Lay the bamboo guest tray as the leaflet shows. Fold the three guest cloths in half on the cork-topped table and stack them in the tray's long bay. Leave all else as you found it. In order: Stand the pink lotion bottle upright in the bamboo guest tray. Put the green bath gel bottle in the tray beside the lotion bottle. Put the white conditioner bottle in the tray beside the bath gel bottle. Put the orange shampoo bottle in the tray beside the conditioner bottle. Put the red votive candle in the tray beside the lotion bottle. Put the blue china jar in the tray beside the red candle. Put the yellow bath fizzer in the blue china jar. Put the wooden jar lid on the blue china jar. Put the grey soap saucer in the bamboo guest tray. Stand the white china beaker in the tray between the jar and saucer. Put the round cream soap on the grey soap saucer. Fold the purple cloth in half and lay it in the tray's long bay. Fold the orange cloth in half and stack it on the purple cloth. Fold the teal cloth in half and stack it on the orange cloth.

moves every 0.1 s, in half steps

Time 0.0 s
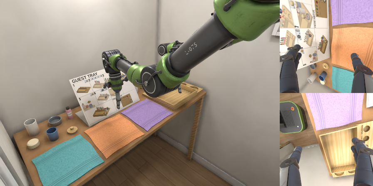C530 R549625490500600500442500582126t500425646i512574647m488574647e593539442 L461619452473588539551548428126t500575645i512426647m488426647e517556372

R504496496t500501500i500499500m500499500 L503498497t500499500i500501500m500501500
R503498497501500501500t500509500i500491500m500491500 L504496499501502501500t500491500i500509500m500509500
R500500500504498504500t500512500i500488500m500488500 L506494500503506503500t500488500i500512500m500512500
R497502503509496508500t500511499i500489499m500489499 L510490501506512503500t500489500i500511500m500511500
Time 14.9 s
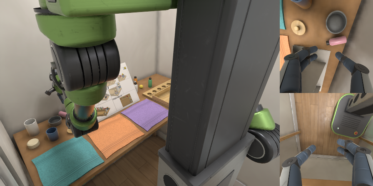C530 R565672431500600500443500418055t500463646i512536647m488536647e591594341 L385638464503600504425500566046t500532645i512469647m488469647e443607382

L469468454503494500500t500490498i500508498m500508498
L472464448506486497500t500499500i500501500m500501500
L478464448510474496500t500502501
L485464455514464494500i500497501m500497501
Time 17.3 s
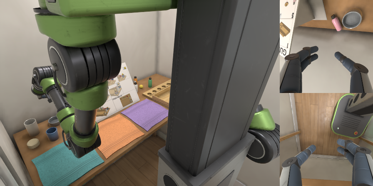C530 R565672431500600500443500418055t500463646i512536647m488536647e591594341 L377615454492566575416536460043t500531646i512471647m488471647e447616365

L494480500528466480500
L494480500528466480500
L493482499529466478500
L493480499529464478500
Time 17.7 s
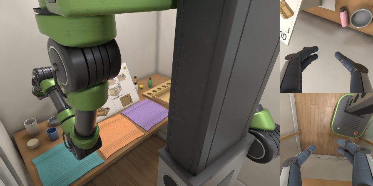C530 R565672431500600500443500418055t500463646i512536647m488536647e591594341 L376612455484554582430553452043t500531646i512471647m488471647e448616364

L491480497529464478500
L491482494529464478500
L490484493528466477500
L490484493528466477500
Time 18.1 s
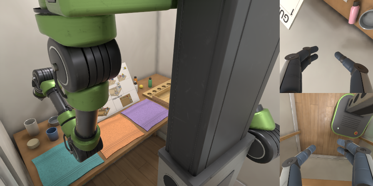C530 R565672431500600500443500418055t500463646i512536647m488536647e591594341 L374608454473543586448569449043t500531646i512471647m488471647e449617362

L489484492526466478500
L489486492526466478500
L489488492525468480500
L491490492522472480500
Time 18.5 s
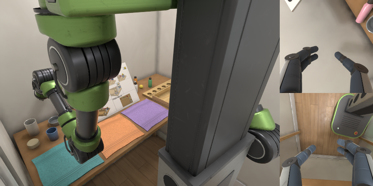C530 R565672431500600500443500418055t500463646i512536647m488536647e591594341 L371606453461534586467581452043t500531646i512471647m488471647e450618361

L491492492519476483500
L494494492517480486500
hold
hold
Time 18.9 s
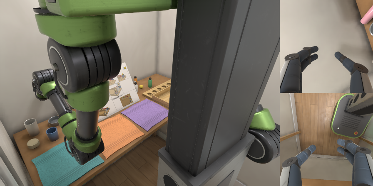C530 R565672431500600500443500418055t500463646i512536647m488536647e591594341 L370605452455530584478587457043t500531646i512471647m488471647e450618360

L501498499501498499500
hold
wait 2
L499498496504494496500
L496496493508488491500
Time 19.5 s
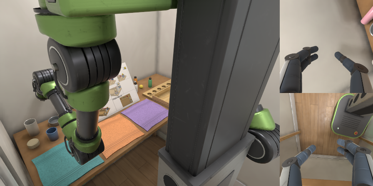C530 R565672431500600500443500418055t500463646i512536647m488536647e591594341 L370605452454530584479588457043t500531646i512471647m488471647e450618360

L494496492514482486500
L491496492518476484500
L488496489521472481500
L488496486524470478500
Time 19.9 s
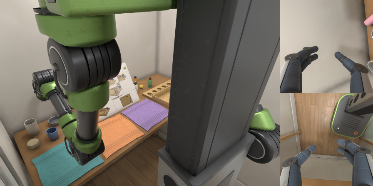C530 R565672431500600500443500418055t500463646i512536647m488536647e591594341 L368605451447527580492593463043t500531646i512471647m488471647e451618360

L488496486524468476500
L488498486525466474500
L487500485525464474500
L490502485525466474500
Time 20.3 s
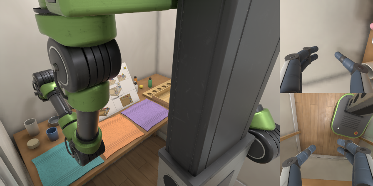C530 R565672431500600500443500418055t500463646i512536647m488536647e591594341 L366605448436525573511597477043t500531646i512471647m488471647e451618359

L490504485524466473500
L491506486524466473500
L493508487525466471500
L494508489525468471500
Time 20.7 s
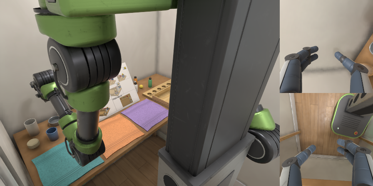C530 R565672431500600500443500418055t500463646i512536647m488536647e591594341 L364606446427526563529595494043t500531646i512471647m488471647e451618359

L497510489526468470500
L498510490525468471500
L500512492525468468500
L504514493525470468500
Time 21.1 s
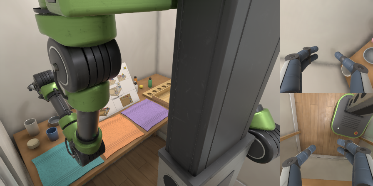C530 R565672431500600500443500418055t500463646i512536647m488536647e591594341 L363608444421531553544589514043t500531646i512471647m488471647e451618359

L506516494525470468500
L507518496523470467500
L510520496523472467500
L510520496522472466500
